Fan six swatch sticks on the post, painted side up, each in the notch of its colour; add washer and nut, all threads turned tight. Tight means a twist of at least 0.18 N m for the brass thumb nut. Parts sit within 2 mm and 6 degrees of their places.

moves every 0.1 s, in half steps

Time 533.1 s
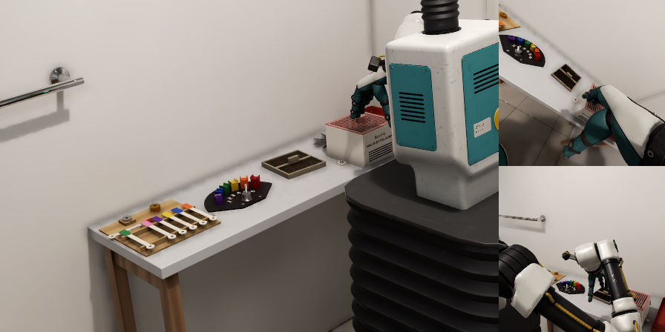C523 R559670717500600500436500577096t515488623i521606624m504606625r487607622l472604602e643662701

R500496497
Rm500498500
Ri498500500m500481499r500489501l500498501
R497498497i496500500m500456485r500458494l502476507
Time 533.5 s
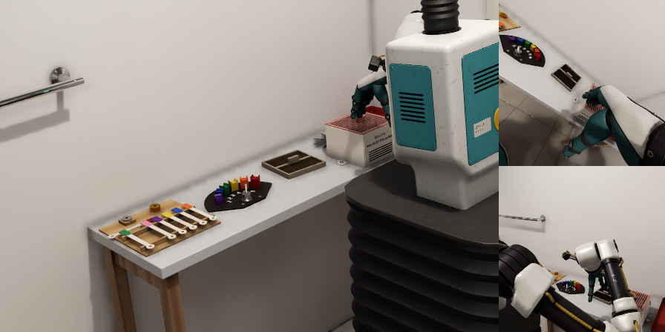C523 R559670717500600500436500577096t515488623i520606624m504593625r487599622l472602603e643662701

Ri495500500m502445462r502437467l506446496
Rm502460457r503450448l507440468
Ri498500500m502483470l505463455
Rr501497480l501490465
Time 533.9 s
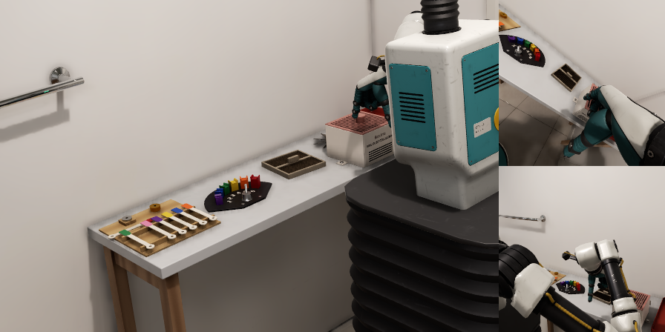C523 R559670717500600500436500577071t515488623i516605624m506543580r490539572l479538570e643662701

Rm500499494l500500486
Rm500500495r500501495l500501494
R500492497
R500482497r500500498e507482498
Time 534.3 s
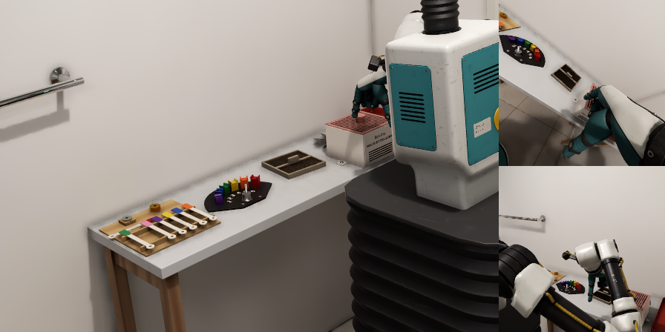C523 R559669717500600500436500577072t515488623i515606624m506543574r490540567l478539560e643662701

R500468497r500500499e504472495
R497454497502500501500e502462491
R498446496e501456493
R498440496e498452496
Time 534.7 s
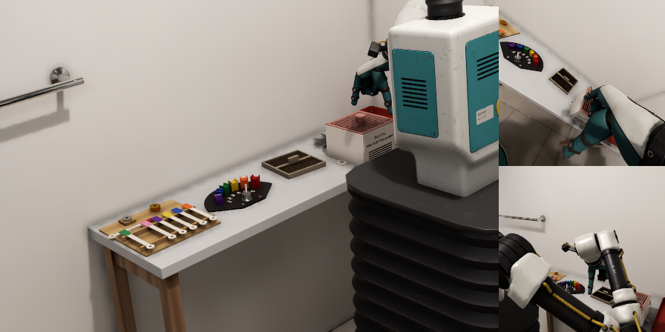C523 R559660717499600500436499577072t515488623i515606624m506543574r490540566l479539560e642656700

R500446497e500454494
R498452499e501458493
R498458499e505460491
R497456497e504458493
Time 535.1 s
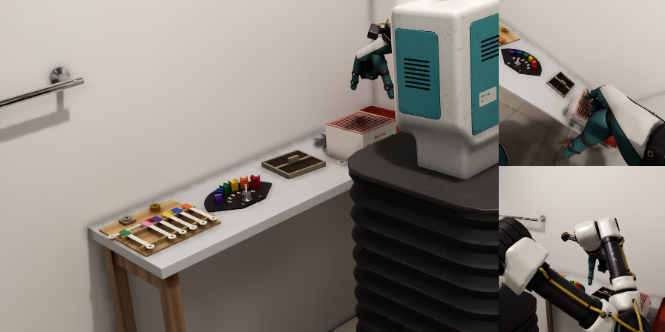C523 R559651717499600500436500577072t515488623i515606624m506543574r490540566l479539560e641648699

R497458497e505458491
R498456499e504456493
R498454499e504456495
R498456496e504458495
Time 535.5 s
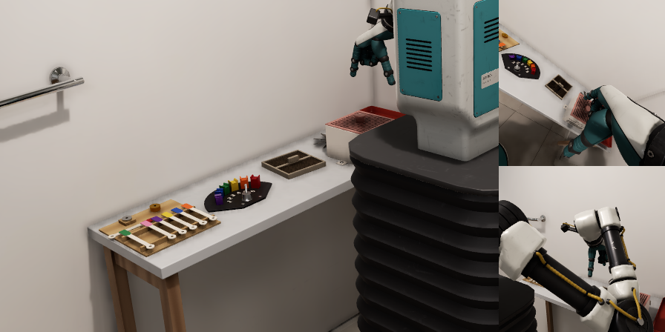C523 R559643717500600500436500577072t515488623i515606624m506543574r490540566l479539560e640640698

R497458497e504458495
R498460499e505458494
R498460499e507458495
R498462499e507458495
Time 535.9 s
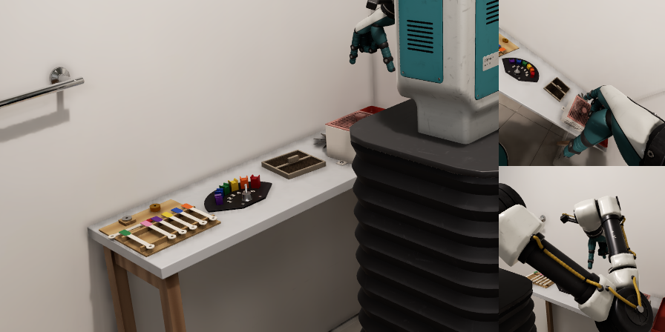C523 R559635717499600500436499577072t515488623i515606624m506543574r490540566l479539560e640633697

R497462497e505460494
R497464497e505458494
R497468497e511460491
R498480499e512468492
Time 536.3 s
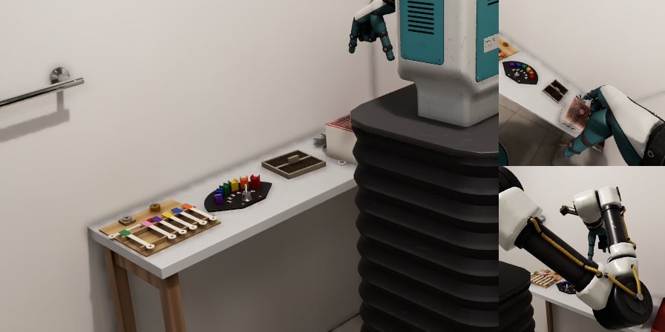C523 R559628717499600500436499577072t515488623i515606624m506543574r490540566l479539560e640626696

hold
R500500497498500499500
hold
hold
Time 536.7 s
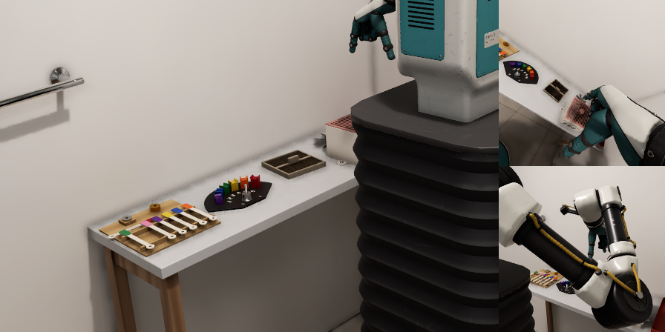C523 R559629717500600500436500577072t515488623i515606624m506543574r490540566l479539560e641624695

hold
hold
B501502506
B503504516
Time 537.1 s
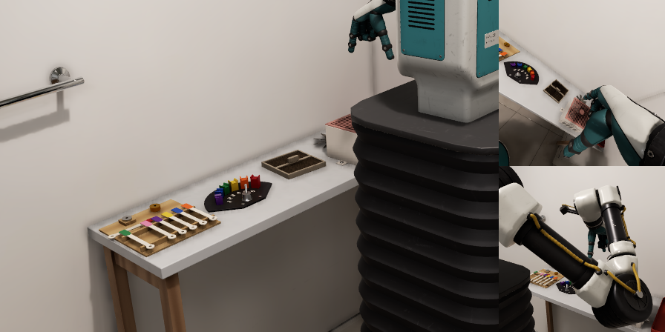C523 R558628716500600500435500576072t515488623i515606624m506543574r490540566l479539560e640624696

B505508529
B507511541
B508514551
B510516560
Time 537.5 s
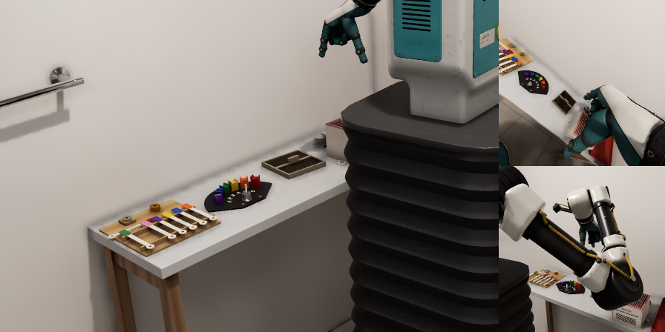C523 R539628712500600500426500567072t515488623i515606624m506543574r490540566l479539560e624625701

B511519569
B512520574
B512522579
B513522582
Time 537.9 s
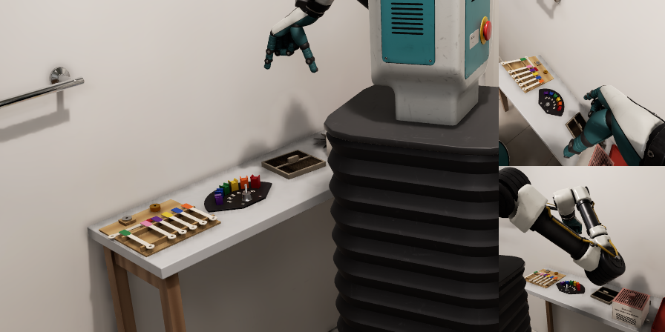C523 R507629699500600499413500549072t515488623i515606624m506543574r490540566l479539560e595624706

B513522582
R498496496 B512522580
B512522577
B511520572
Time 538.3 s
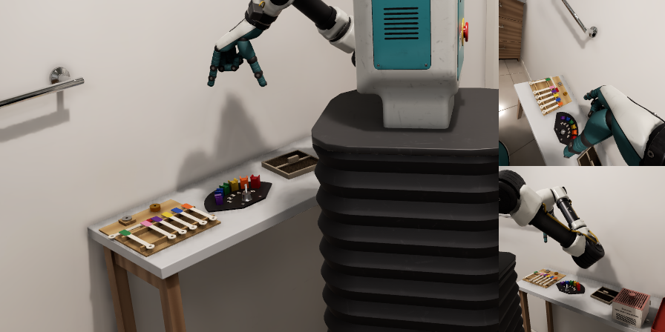C523 R478628677500600500404500528072t515488623i515606624m506543574r490540566l479539560e561624705

B510517565
B509515556
B508512546
B506509535
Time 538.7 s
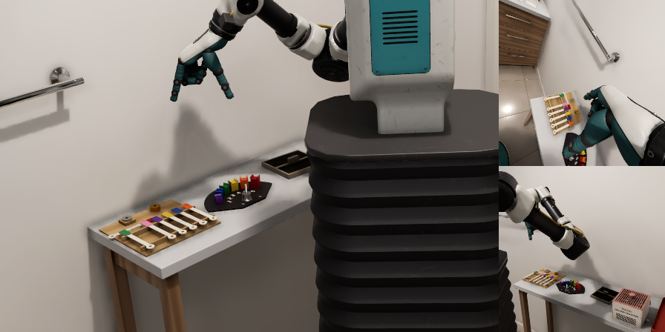C523 R462628660500600500401500513072t515488623i515606624m506543574r490540566l479539560e538624699

B504506523
B502503511
hold
hold
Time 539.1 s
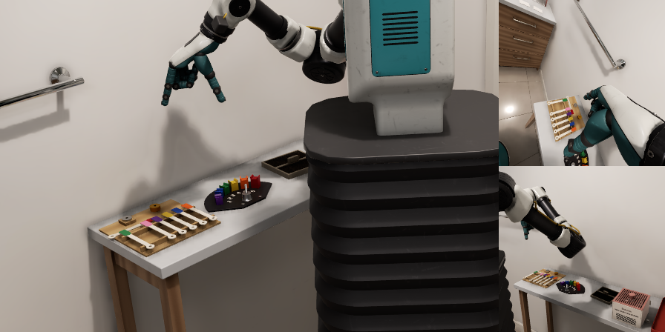C523 R459628656500600500401500510072t515488623i515606624m506543574r490540566l479539560e532624697

hold
hold
hold
hold
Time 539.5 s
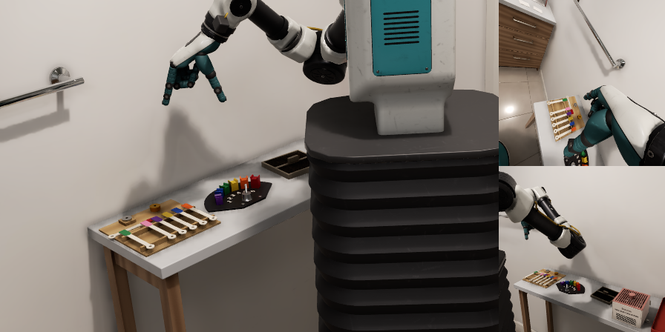C523 R459628656500600500401500510072t515488623i515606624m506543574r490540566l479539560e532624697

hold
R500498494497500500500
R500500487493500499500
R501500480487500500500
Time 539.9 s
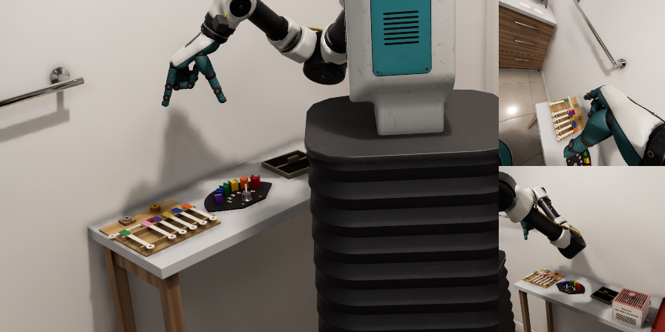C523 R459629655501600496401501510072t515488623i515606624m506543574r490540566l479539560e532624697

R501500474482502500500
R500498469476502498500
R501498462471502497500
R502496454464504496500
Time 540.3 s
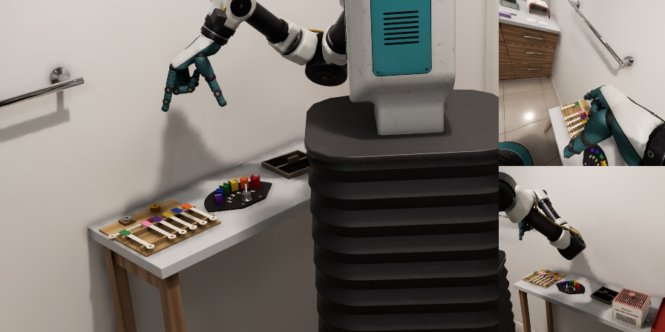C523 R459629648502598479401504511072t515488623i515606624m506543574r490540566l479539560e533625697

R502494452460506495500
R503490447454506493500
R502484444450508492500
R504476443444510489500
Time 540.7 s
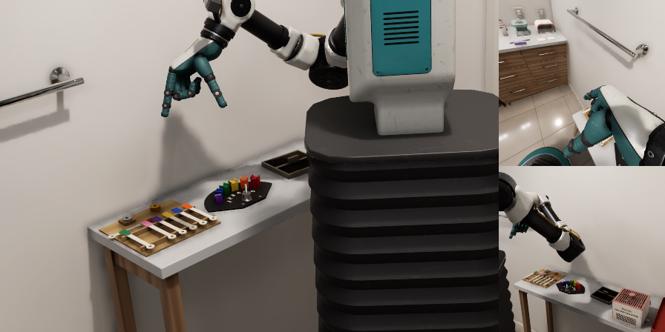C523 R460626637505586449402513513072t515488623i515606624m506543574r490540566l479539560e535627695

R502470444439512485500
R501462446433514480500
R499454452428518476500
R495446459422520471500
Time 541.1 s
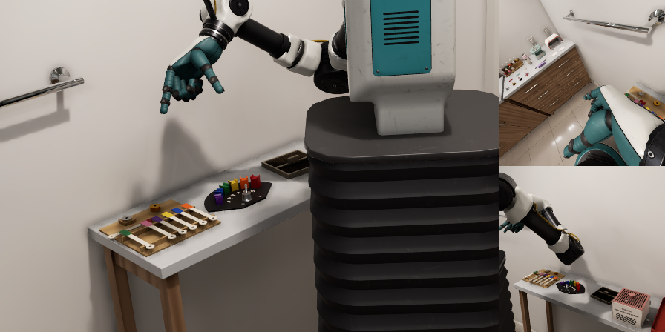C523 R460618626507553416407534513072t515488623i515606624m506543574r490540566l479539560e537629694

R490438471418522467500
R484432484415524465500
R482426493408524457500
R482426500402522449500
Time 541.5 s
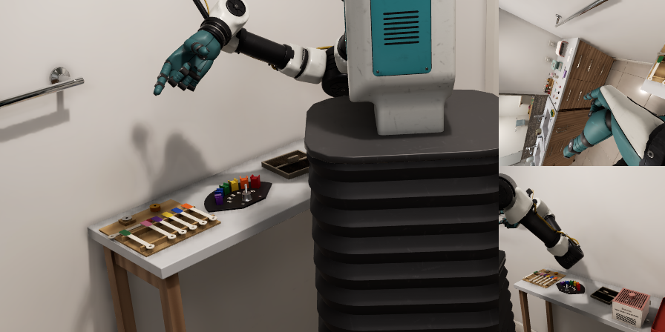C523 R457602623499495400421562498072t515488623i515606624m506543574r490540566l479539560e541632692

R478426510396520441500
R473434529392518435500
R464444548386514430500
R458462569384512426500
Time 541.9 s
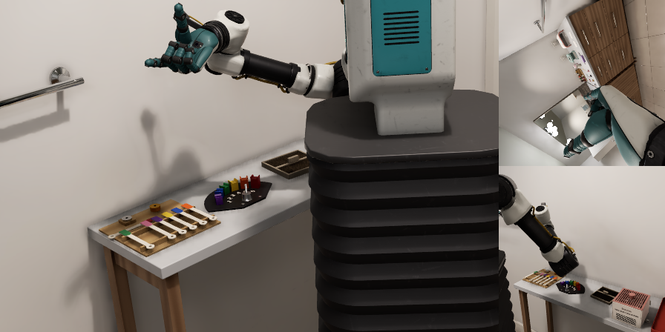C523 R450588631471435430451573452072t515488623i515606624m506543574r490540566l479539560e545637686

R453484584383508425500
R455494590383508431500
R464488590383510443500
R475486583390512454500
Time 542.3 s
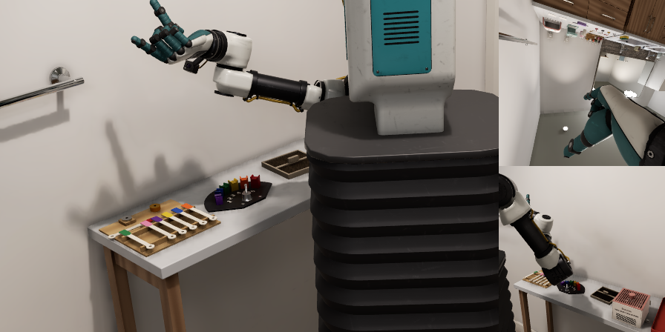C523 R440585652435425492473533409072t515488623i515606624m506543574r490540566l479539560e550642678

R479492581397514461500
R481502578412516465500
R482512574422518468500
R484524565429516466500
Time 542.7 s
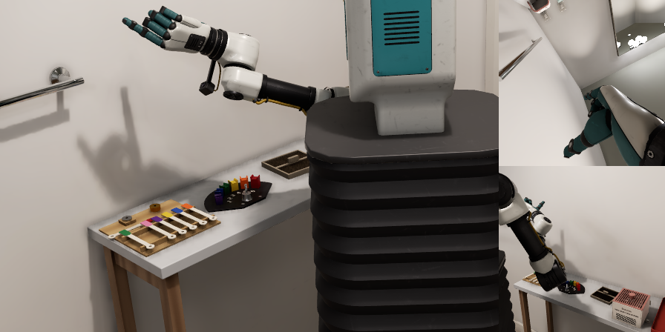C523 R436588670420453538466484408072t515488623i515606624m506543574r490540566l479539560e554646672

R487538552432514466500
R492548540434512463500
R491550532440510463500
R491542524449510465500
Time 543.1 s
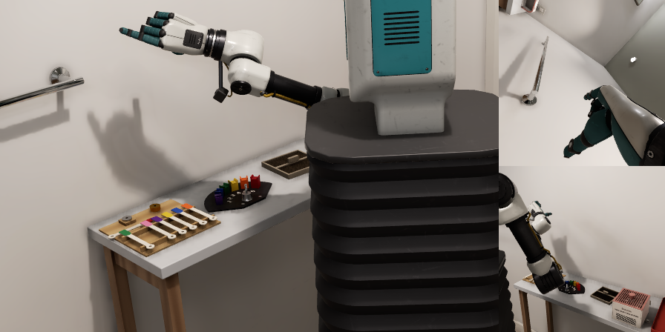C523 R434600680417495555452458423072t515488623i515606624m506543574r490540566l479539560e556647669

R490536515460508467500
R492538509463506466500
R496540502466504466500
R500550497464502462500
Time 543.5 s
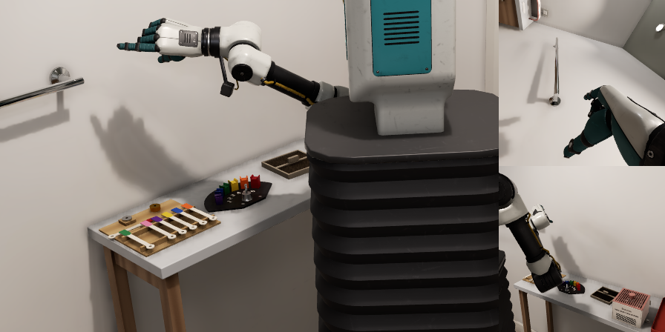C523 R433610682422528555438452437072t515488623i515606624m506543574r490540566l479539560e553647668

R500580497454500459500
R503618500441504455500
R509638502435508453500
R517634501436512454500
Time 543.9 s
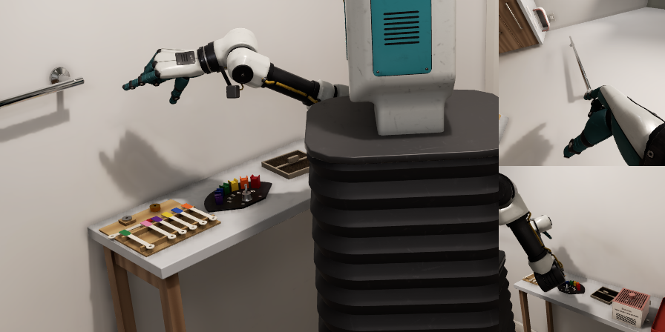C523 R435634681438569538422453458072t515488623i515606624m506543574r490540566l479539560e553646670

R524620499441516458500
R528610498445518459500
R532598496451520462500
R534586494457520464500
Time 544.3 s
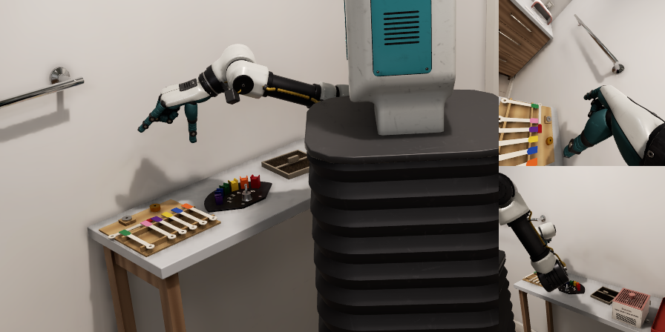C523 R442657680464592515407466484072t515488623i515606624m506543574r490540566l479539560e556645673

R535578496460520467500
R532564496465518470500
R534558503475516474500
R544562516488514474500
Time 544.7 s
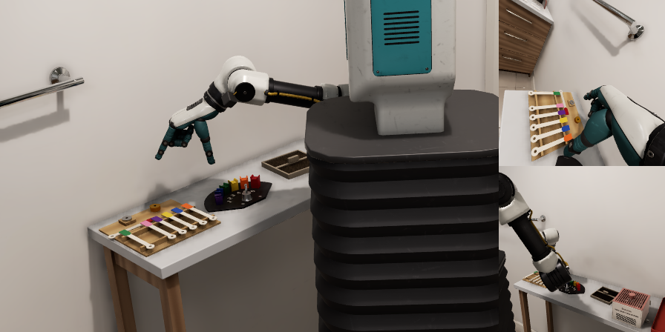C523 R450671680484599497401484502072t515488623i515606624m506543574r490540566l479539560e559644675

R549562528498512475500
R548554533504510477500
R538540527504508483500
R527528518503506487500
